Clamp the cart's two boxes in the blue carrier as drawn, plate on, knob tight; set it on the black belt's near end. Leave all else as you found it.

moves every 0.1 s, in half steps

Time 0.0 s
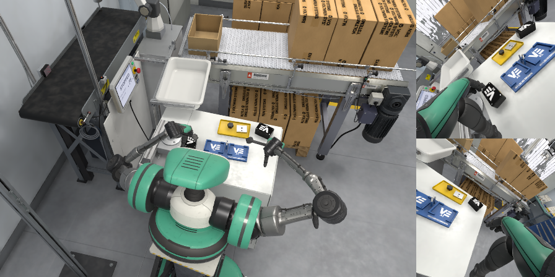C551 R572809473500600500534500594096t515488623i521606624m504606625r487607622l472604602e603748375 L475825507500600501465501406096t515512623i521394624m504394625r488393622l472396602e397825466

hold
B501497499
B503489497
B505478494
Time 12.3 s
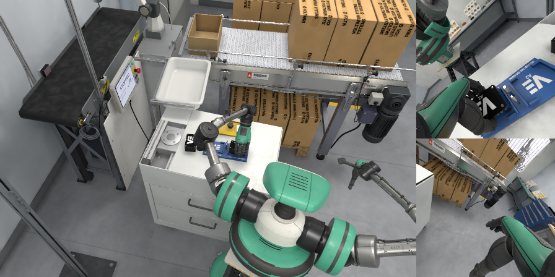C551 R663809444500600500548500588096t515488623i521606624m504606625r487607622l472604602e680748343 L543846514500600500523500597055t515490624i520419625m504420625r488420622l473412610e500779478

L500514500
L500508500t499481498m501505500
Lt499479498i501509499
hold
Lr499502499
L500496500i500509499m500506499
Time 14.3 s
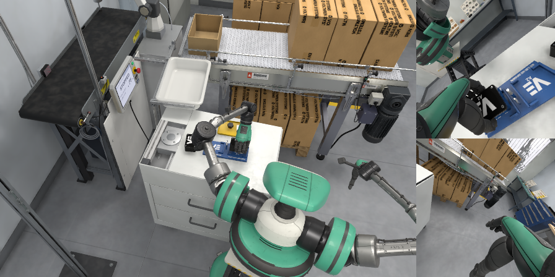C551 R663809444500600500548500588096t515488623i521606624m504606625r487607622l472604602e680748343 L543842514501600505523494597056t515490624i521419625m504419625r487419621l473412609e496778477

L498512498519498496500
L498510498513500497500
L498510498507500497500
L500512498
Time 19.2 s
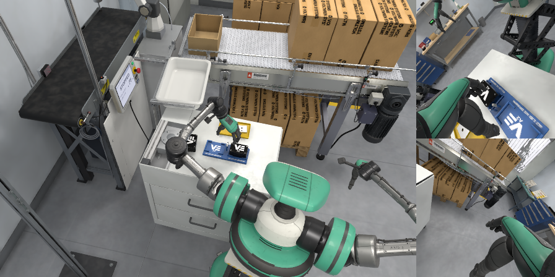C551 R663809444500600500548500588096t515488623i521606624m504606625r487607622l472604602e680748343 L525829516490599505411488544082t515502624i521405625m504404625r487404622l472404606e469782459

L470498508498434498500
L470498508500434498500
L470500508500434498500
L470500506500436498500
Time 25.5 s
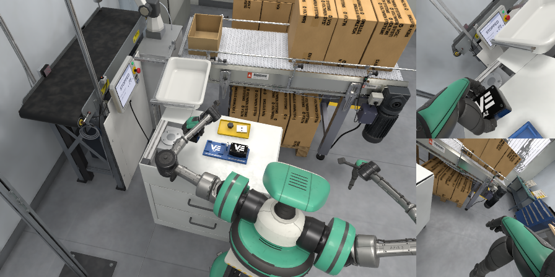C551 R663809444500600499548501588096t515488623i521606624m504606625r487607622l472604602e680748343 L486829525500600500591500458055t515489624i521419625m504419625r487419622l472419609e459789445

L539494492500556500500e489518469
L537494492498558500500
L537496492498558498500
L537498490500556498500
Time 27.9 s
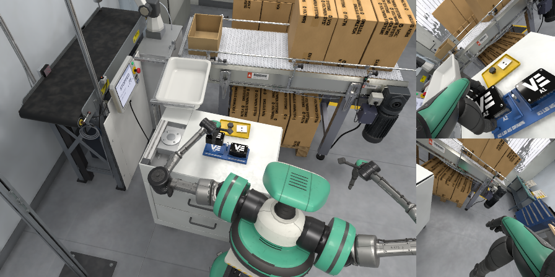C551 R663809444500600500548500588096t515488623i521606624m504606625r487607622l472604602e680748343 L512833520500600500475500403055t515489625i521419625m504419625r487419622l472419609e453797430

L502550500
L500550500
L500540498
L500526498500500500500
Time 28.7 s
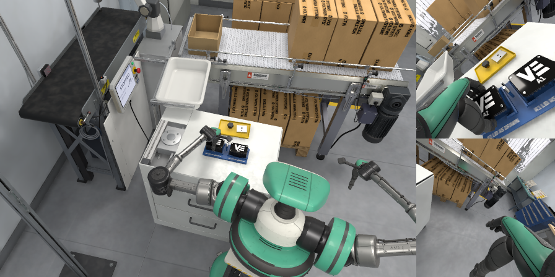C551 R663809444500600500548500588096t515488623i521606624m504606625r487607622l472604602e680748343 L512846520500600500474500404055t514489624i521419625m504419625r487419622l472419609e453797430

L500516500e502508500
L500514500
L498508500
hold
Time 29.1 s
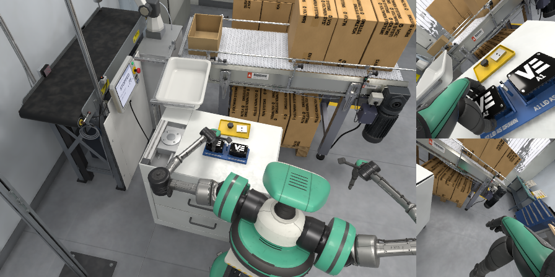C551 R663809444500600500548500588096t515488623i521606624m504606625r487607622l472604602e680748343 L512848520500600501474501403055t514489624i521420625m505419625r487419622l472419609e453797430

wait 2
Lt500488499i500507500m500504500
Lt500496500i500502500m500501500r500501500
L500502500t500501500i500499500m500499500r500499500l500499500
Lt500501500i500499500m500499500r500498500l500498500
Lt500501500i500498500m500498500r500497500l500497500
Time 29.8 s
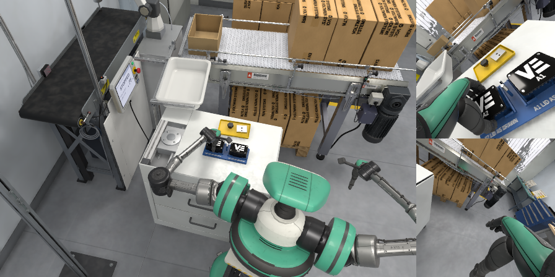C551 R663809444500600500548500588096t515488623i521606624m504606625r487607622l472604602e680748343 L512848520500600500474500403059t514492624i521418625m504418625r487417622l472417609e453797430

Lt500502500i500498500m500497500r500497500l500497500
Lt500505500i500494500m500494500r500494500l500494500
Lt500508500i500491500m500491500r500491500l501492499
Lt500506500
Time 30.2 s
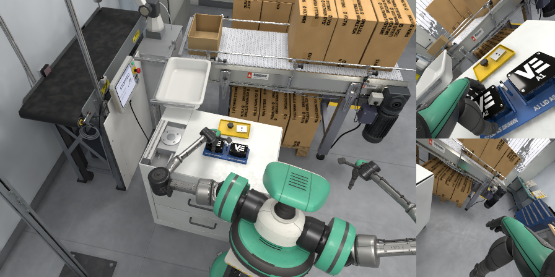C551 R663809444500600500548500588096t515488623i521606624m504606625r487607622l472604602e680748343 L512849520500600500474500403073t514498625i521410625m504410625r487409622l472409609e453797430

Ll500496498
Lt501500500
hold
hold
hold
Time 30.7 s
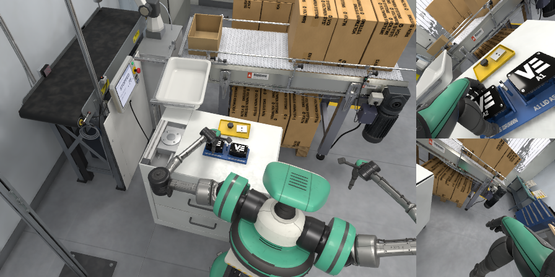C551 R663809444500600500548500588096t515488623i521606624m504606625r487607622l472604602e680748343 L512849520500600500474500403076t515499624i521408625m504408625r487407622l473409609e453797430

L500474500
L500446500
L500424500
L500420498
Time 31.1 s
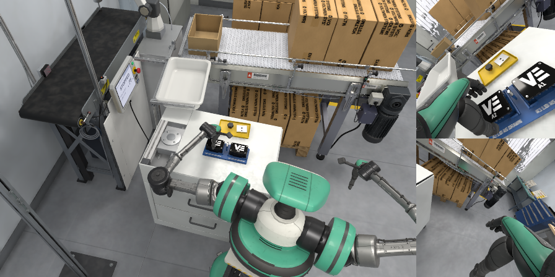C551 R663809444500600500548500588096t515488623i521606624m504606625r487607622l472604602e680748343 L512837520500600500474501403076t515499625i521408625m504408625r487407622l473410609e453797430

L500432500
L500454500
L500476500
Le503506505
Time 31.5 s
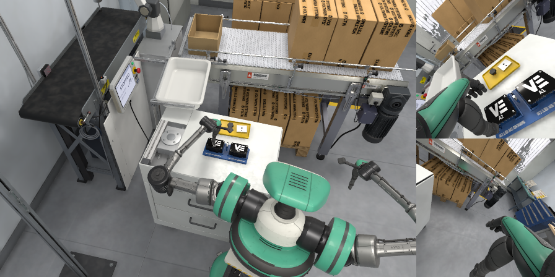C551 R663809444500600500548500588096t515488623i521606624m504606625r487607622l472604602e680748343 L512829520500600500474500403076t515499625i521408625m504408625r487407622l473410609e453796431

hold
hold
hold
Lt500501500i500497500m500499500r500501500
Lt500505500i501493500m500496500r500517497l500502501
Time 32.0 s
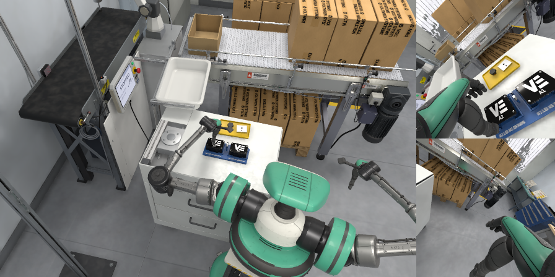C551 R663809444500600500548500588096t515488623i521606624m504606625r487607622l472604602e680748343 L512829520500600500474500403078t515499625i521406625m504407625r487408622l473410609e453797431

Lt500510499i502490500m501491500r501544480l503531498
Lt500511499i502492500m502488500r502547460l506551478
Lt500508499i502494499m502490500r503531450l505543456
Lt500504499i501497499l502518455
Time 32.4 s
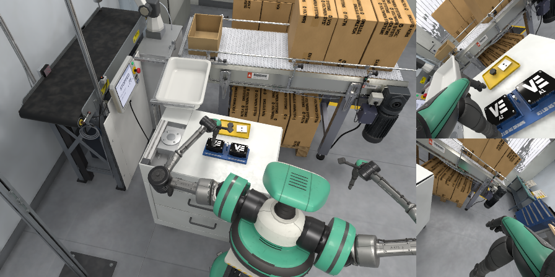C551 R663809444500600500548500588096t515488623i521606624m504606625r487607622l472604602e680748343 L512829520500600500474500403096t515512623i524396625m506394625r490460574l478463577e453797431

Ll500502475
Lr500500496l501500493
L503500503t500493501i500502500m500503500l501499497
L520502519500496500500t500488501i500507500m500508500
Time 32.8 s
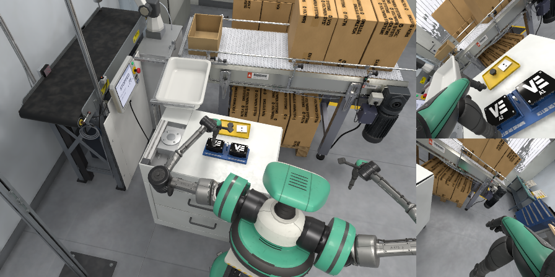C551 R663809444500600500548500588096t515488623i521606624m504606625r487607622l472604602e680748343 L513829520501600500474500403096t515508624i523399626m506395625r490460566l479461561e453797432

L541506538500494500500t500484501i500510500m500512500l500499498
L561510557500490500500t500487500m500512500
L575514568500488500500t500494500i500509499m500512500
L582514574502488500500t500497500i500499500m500502500
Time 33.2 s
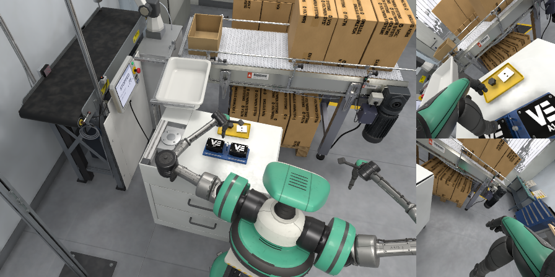C551 R663809444500600500548500588096t515488623i521606624m504606625r487607622l472604602e680748343 L526831533500600499481499402068t515494624i523411625m506411625r490460566l479461560e459789446

L582514574502488500500t500487500i500505500m500504500r500500499l500500499
L580514571502486500500t500497500i500503500r501500500l501500500
L576514570502486500500i500504500m500505500r500500501e581464578
L567516560502490500500t500501500m500502500r500500501e573468559
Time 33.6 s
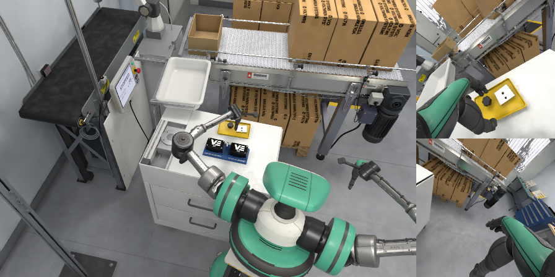C551 R663809444500600500548500588096t515488623i521606624m504606625r487607622l472604602e680748343 L542835548500600499490499400061t515489624i523413626m506414625r490460566l479461560e475780464

L551520548502492500500t500502500i500502500m500503500
L536526533502494500500
L524530522502496498500
L510532510
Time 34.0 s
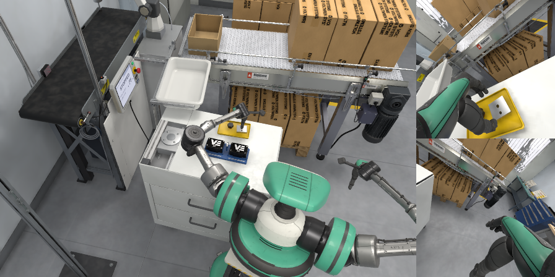C551 R663809444500600500548500588096t515488623i521606624m504606625r487607622l472604602e680748343 L550840554500600500494500400060t515490624i523415625m506416625r490460566l479461560e485778472

L501532504
L500520500
L500508500
hold
L500500500
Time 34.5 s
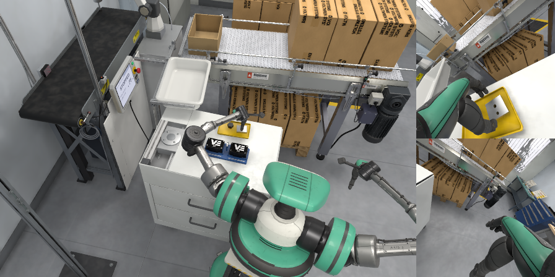C551 R663809444500600500548500588096t515488623i521606624m504606625r487607622l472604602e680748343 L550844554500600500494500400060t515490624i523415625m506416625r490460566l479461560e486780472

hold
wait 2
L504512499t500498500i500501500m500501500
L507524497t500493500i500503500m500503500r500500498l500500499
L504528499t500498500i500501500m500501500r500500499
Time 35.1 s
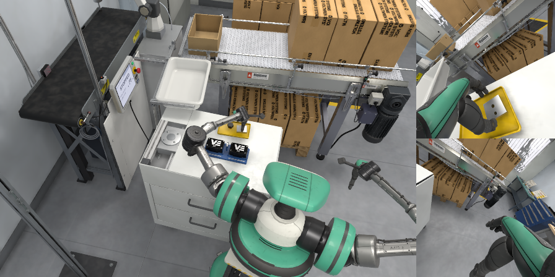C551 R663809444500600500548500588096t515488623i521606624m504606625r487607622l472604602e680748343 L550847554500600500494500400057t515488624i523416625m506417625r490460566l479461560e487780473

L502522500t500501500i500501500l499500500
L500518500r500500501l500500501
L500518498
L500518498
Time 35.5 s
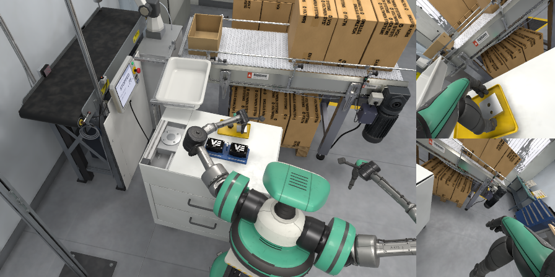C551 R663809444500600500548500588096t515488623i521606624m504606625r487607622l472604602e680748343 L551851554500600500494500400057t515489624i523417625m506417625r490460566l479461560e488782473

L500516500
L500510500
hold
L500500500500502500500
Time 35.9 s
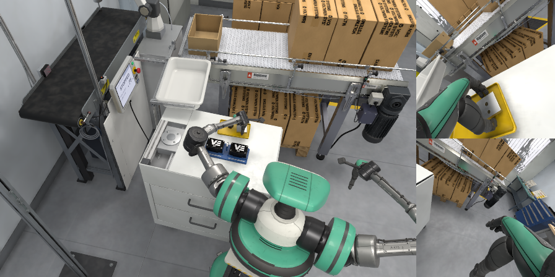C551 R663809444500600500548500588096t515488623i521606624m504606625r487607622l472604602e680748343 L551853554500600500494500400057t515489624i523417625m506417625r490460566l479461560e488782474

Lt500497500i500503500m500503500
Lt500491500i500508500m500508500
Lt500488500i500512500m500512500
Lt500499500i500501500m500502500
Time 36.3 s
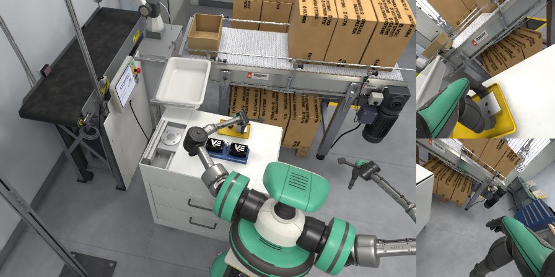C551 R663809444500600500548500588096t515488623i521606624m504606625r487607622l472604602e680748343 L551853554500600500493500400046t515484625i523423626m506423626r490460566l479461560e488782474

Lt500494499i500501499m500501499r500500499l500500499
Lt501484497i500504499m500504498r500500497l500500497
Lt502478495i499509498m500509497l501500497
Lt501480496i499510499r500500497
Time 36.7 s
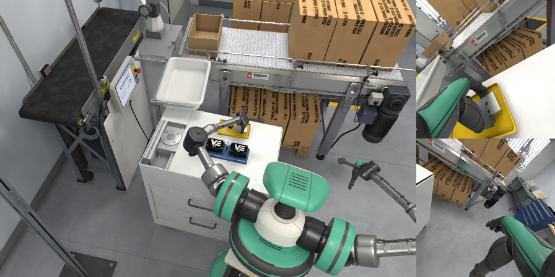C551 R663809444500600500548500588096t515488623i521606624m504606625r487607622l472604602e680748343 L551853554500600500493500400044t515482624i524423625m507423625r490460563l479461557e488782473

Lt501479496i499512498m499512497r500500497l501499497
hold
Lr500500497l500500498
L500498500r500500497l500500498
hold
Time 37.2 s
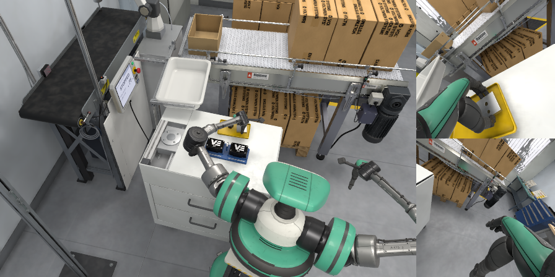C551 R663809444500600500548500588096t515488623i521606624m504606625r487607622l472604602e680748343 L551853554500600500493500400044t515482624i523423625m506423625r490460560l479460554e488782474

Lr500499497l500499498
hold
L500494500
L500468500r499499499l500499499
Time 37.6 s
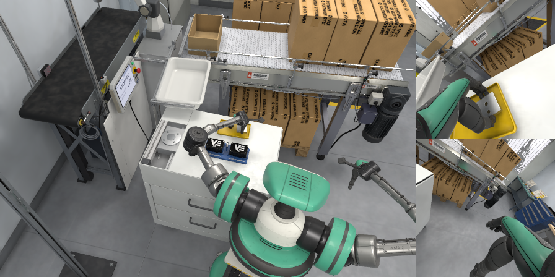C551 R663809444500600500548500588096t515488623i521606624m504606625r487607622l472604602e680748343 L551853554500600500493500400044t515482624i523424625m506424625r490459557l479459552e488782474

L500434500e493476494
L500406500
L498394498500504500500m500510498r500498499
L496414491500520500500
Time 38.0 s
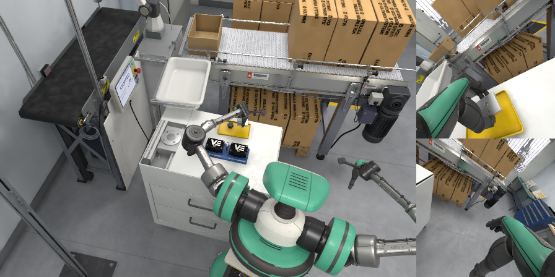C551 R663809444500600500548500588096t515488623i521606624m504606625r487607622l472604602e680748343 L551836554500600500492500400044t515482624i523424625m506424625r490458556l478458551e486778472

L491442484500540500500
L486474480498552500500
L484490478498558500500
L485498476500562500500
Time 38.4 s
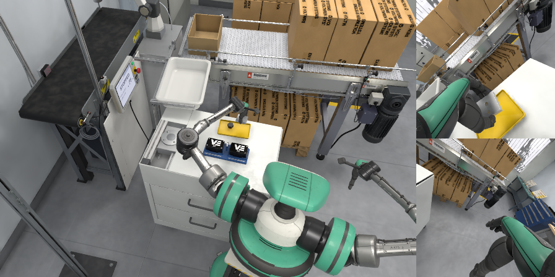C551 R663809444500600500548500588096t515488623i521606624m504606625r487607622l472604602e680748343 L548829550500600500459500409044t515482624i524424625m506423625r490457556l478458551e479779467

L485498474500564500500
L485498476500562500500
L485500476498562500500e491504494
L485500476498562500500e497500497
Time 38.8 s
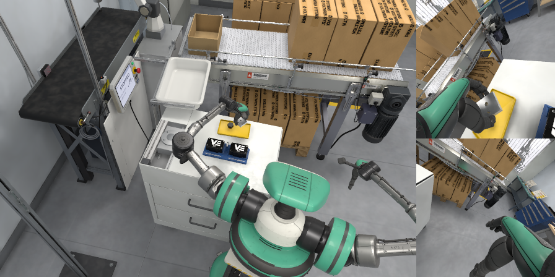C551 R663809444500600500548500588096t515488623i521606624m504606625r487607622l472604602e680748343 L545829545500600500423500436044t515482624i524424625m506423625r490457556l478458551e475781465

L485498476498564498500
L485498476498564498500
L485498474500562500500
L485500474500562500500
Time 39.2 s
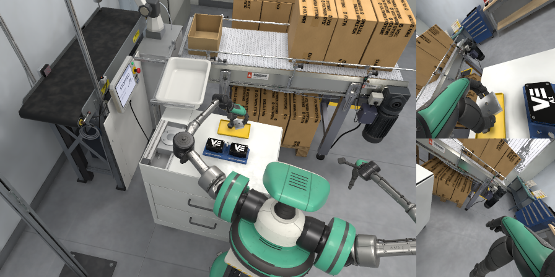C551 R663809444500600500548500588096t515488623i521606624m504606625r487607622l472604602e680748343 L542828540500600500403501476044t515482624i524424625m506423625r490457556l478458551e476782465

L485498474498562500500
L485498476498562500500
L485500476500564502500e530494521
L485500476500564502500e533490520
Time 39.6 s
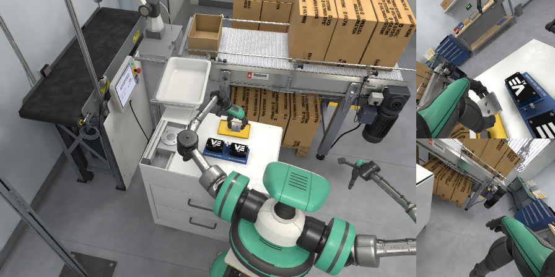C551 R663809444500600500548500588096t515488623i521606624m504606625r487607622l472604602e680748343 L539828536501600500401501515044t515482624i524424625m506423625r490457556l478458551e481782469

L485498476500562502500
L485498474498562502500
L485500474498562502500
L485498476500562502500
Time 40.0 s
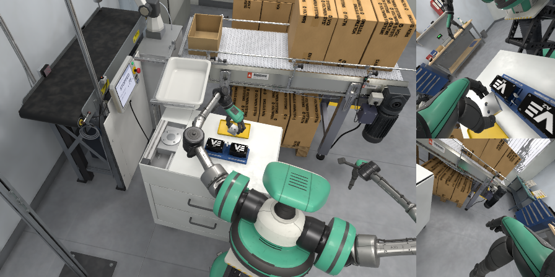C551 R663809444500600500548500588096t515488623i521606624m504606625r487607622l472604602e680747343 L536828530501600500421501562044t515482624i524424625m506423625r490457556l478458551e487781473

L483500476500562502500
L485498476500562502500
L485498474500562502500e520490511
L485498474500562502500
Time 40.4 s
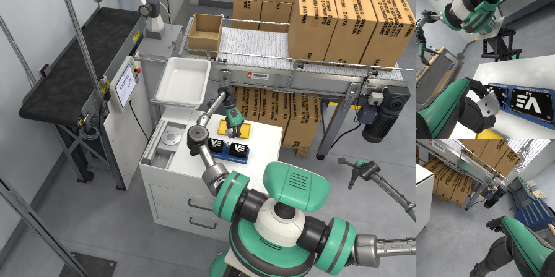C551 R663809444500600500548500588096t515488623i521606624m504606625r487607622l472604602e680747343 L533828525501600500456500590044t515482624i524424625m506423625r490457556l478458551e491780475

L485498476500562502500e511484505
L485498476500562502500e510468502
L485498476500560502500e507454497
Re498494500 L486498479500552502500e505458495
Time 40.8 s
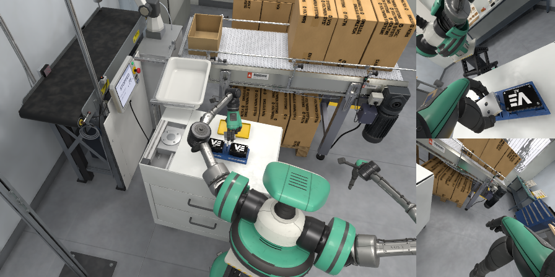C551 R663809444500600500548500588096t515488623i521606624m504606625r487607622l472604602e680748343 L530828520500600500499500600044t515482624i524424625m506423625r490457556l478458551e492775475

L487502483498544502500e504472493
L490512488498532500500t503478495m500511497e500490498
L495518493500520500500e498500500
L498520498e500500500
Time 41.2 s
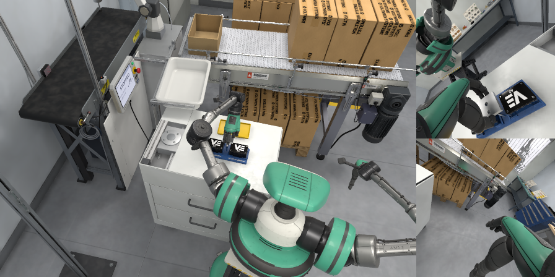C551 R663809444500600500548500588096t515488623i521606624m504606625r487607622l472604602e680748343 L528829517500600500523500597044t516482624i524424625m506423625r490457556l478458551e492771474

L498522498500502502500e503504503
L500514498e502506502
L500506498500500500500
L500500500
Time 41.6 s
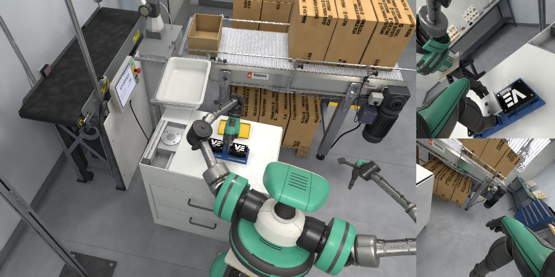C551 R663809444500600500548500588096t515488623i521606624m504606625r487607622l472604602e680747343 L528833517500600500525500597044t516482624i524423625m507424625r490457556l478458551e492772474

hold
hold
Lt501479495
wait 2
L500504498500502500500
L500510498
L500514498500502500500
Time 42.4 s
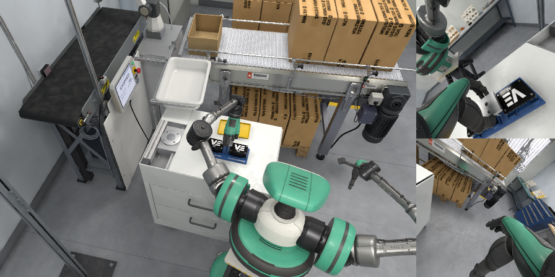C551 R663809444500600500548500588096t515488623i521606624m504606625r487607622l472604602e680747343 L528835517500600500526500597044t516482624i524423625m507424625r490457556l478458551e492772474

L498512498500502500500
L498512498
L500512498
hold
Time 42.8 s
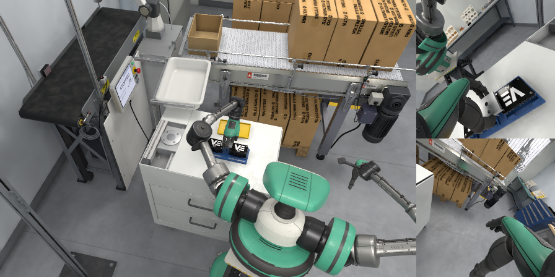C551 R663809444500600500548500588096t515488623i521606624m504606625r487607622l472604602e680747343 L528838516500600500526500596044t516482624i524424625m507424625r490457556l478458551e492774474

L500502500
hold
hold
L500506500t500479495
L500512500
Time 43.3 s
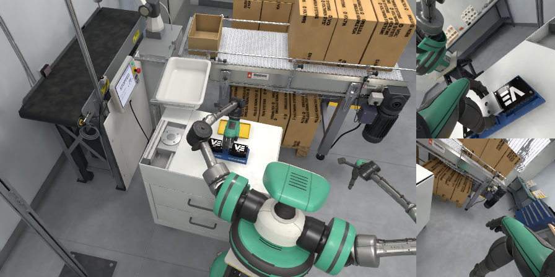C551 R663809444500600500548500588096t515488623i521606624m504606625r487607622l472604602e680747343 L528838517500600500526500596044t516482624i524424625m507424625r490457556l478458551e492774475

L500516500
L500514500
L500508498
hold
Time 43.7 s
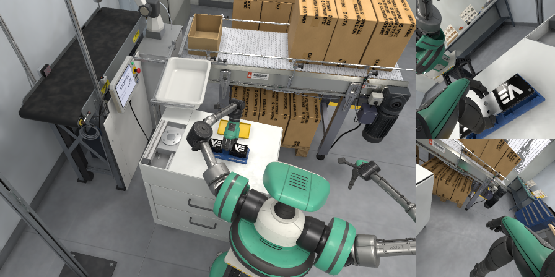C551 R663809444500600500548500588096t515488623i521606624m504606625r487607622l472604602e680747343 L528841517500600500526500596044t515482624i524424625m507424625r490457556l478458551e493775475

hold
L500500500
Lt500484497i499508499m500508498
Lt500495500i500503500m500503500
Lt500501500i500499500m500499500
Lt500501500i500499500m500499500
Lt500501500i500498500m500498500
Lt500502500i500498500m500498500
Lt500506500i500494500m500494500r500501501l500501501
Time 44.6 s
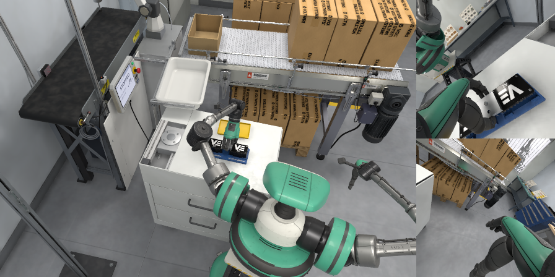C551 R663809444500600500548500588096t515488623i521606624m504606625r487607622l472604602e680747343 L528841517500600500526500596049t515485624i524421625m507421625r490457556l478458551e493775475

Lt500506500r500501502l500502504
Lr500502506l500501503
Lr500501504l501502503
Lr500501507l501501504
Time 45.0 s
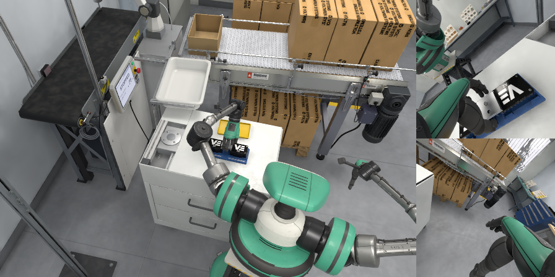C551 R663809444500600500548500588096t515488623i521606624m504606625r487607622l472604602e680747343 L528841517500600500526500596060t515491624i524416625m507416625r490459561l478460555e493775475

Ll501501504
Lr500501503l500499503
Lr500500502l500500502
Lr500500501
hold
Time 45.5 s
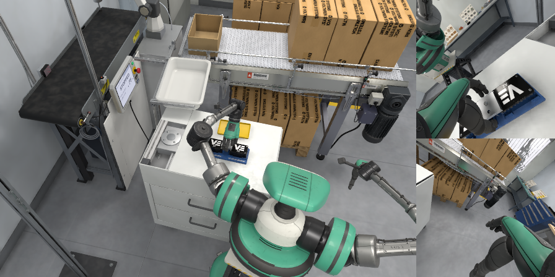C551 R663809444500600500548500588096t515488623i521606624m504606625r487607622l472604602e680747343 L528841517500600500526500596060t515491624i524416625m507416625r490460566l478461560e493775475

hold
L500468500
L500442502500494500500t500497500i500503500m500503500e495480495
Re502504500 L502444511500476500500t500496500i500502500m499501500e503480497
